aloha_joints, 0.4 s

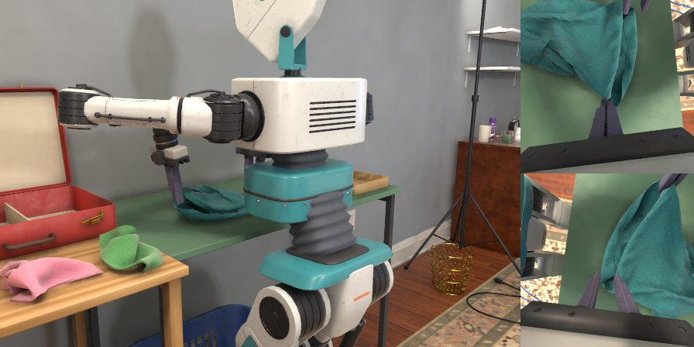R joints 82 32 -85 129 -95 89 3, 308 -66 68, 0 9 -100, 100 6 1, 31. L joints 97 51 -100 120 -85 74 -19, 389 153 69, 0 -17 -98, -100 -6 1, 2. Torso joints 312. Base. Camera -757 835 421, 74 -65 -20, -66 -75 0
[1.685, 0.884, -1.747, 2.088, -1.487, 1.295, -0.324, 0.02, 1.439, 0.565, -1.484, 2.255, -1.661, 1.559, 0.050, 0.24, 0.312, 0.000, 0.000, 0.000]

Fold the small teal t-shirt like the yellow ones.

[1.683, 0.883, -1.748, 2.088, -1.489, 1.293, -0.324, 0.01, 1.421, 0.517, -1.554, 2.236, -1.722, 1.541, 0.115, 0.24, 0.313, 0.000, 0.000, 0.000]
